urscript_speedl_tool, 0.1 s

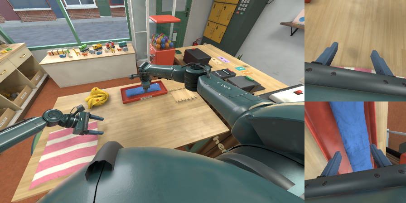R -62 499 593, -10 93 35, -30 -36 88, 70. L -289 518 282, 67 71 21, 29 0 -96, 80. Base. Head -20 48. Camera 1360, 0 74 67, 100 0 0

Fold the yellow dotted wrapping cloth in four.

speedl(in_tool([0.002, -0.001, -0.051, 0.00, 0.00, 0.00]), a=5) # right
rq_move(92) # right
speedl(in_tool([0.000, 0.000, 0.000, 0.00, 0.00, 0.00]), a=5) # left
rq_move(68) # left
set_base([0.000, 0.000, 0.00])
set_head([0.00, 0.00])
